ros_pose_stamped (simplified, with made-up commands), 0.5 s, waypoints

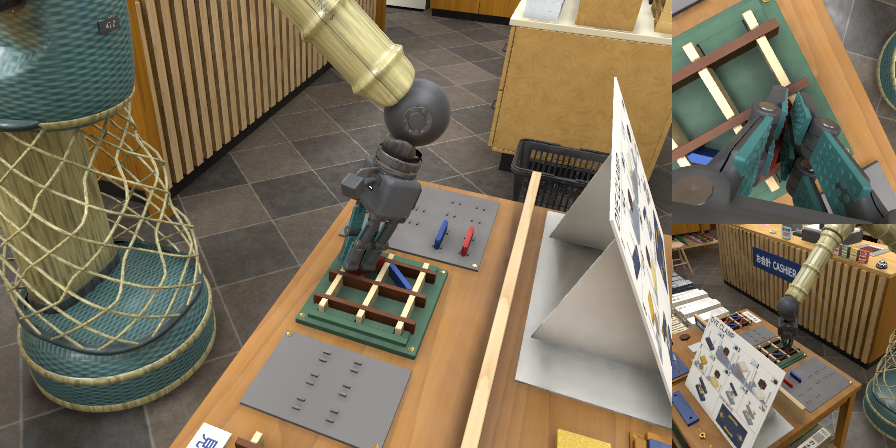R 866 -313 48, -23 -22 -95, -69 72 0, 7. Camera 1062 -937 575, -28 76 -58, 93 36 2
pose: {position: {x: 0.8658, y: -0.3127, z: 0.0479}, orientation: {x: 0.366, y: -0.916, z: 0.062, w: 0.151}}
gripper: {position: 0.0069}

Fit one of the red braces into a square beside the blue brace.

pose: {position: {x: 0.8672, y: -0.3111, z: 0.0378}, orientation: {x: 0.364, y: -0.913, z: 0.073, w: 0.171}}
gripper: {position: 0.0001}
